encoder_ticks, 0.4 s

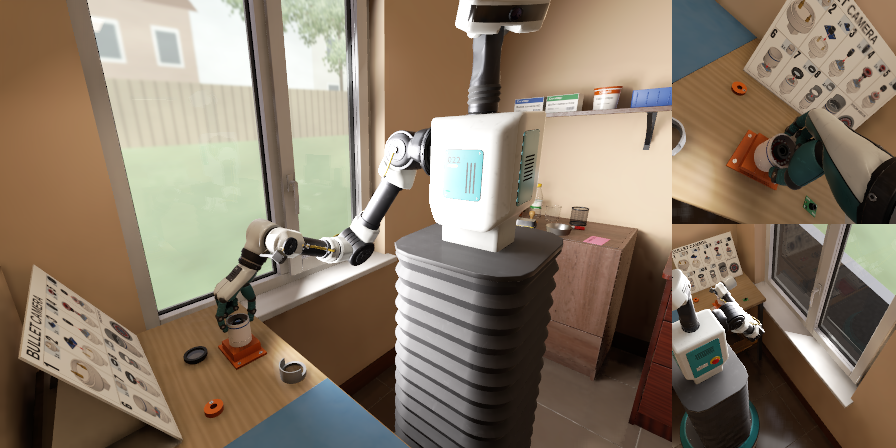R joints 7 28 110 23 -78 11, 474 -351 83, 0 0 -100, 100 -3 0, 31, tips 14 15 124, 15 78 125, 7 44 65, -10 41 58, -21 40 52. Torso joints 389. Base. Camera 742 326 520, -64 -72 -28, -74 68 -5
2127,2362,3304,2307,1166,2176,31,14,15,124,15,78,125,7,44,65,-10,41,58,-21,40,52,389,0,0,2048

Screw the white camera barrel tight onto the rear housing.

2208,2143,3211,1829,1024,2559,16,16,34,121,17,58,121,7,45,62,-11,42,56,-21,42,51,389,0,0,2048
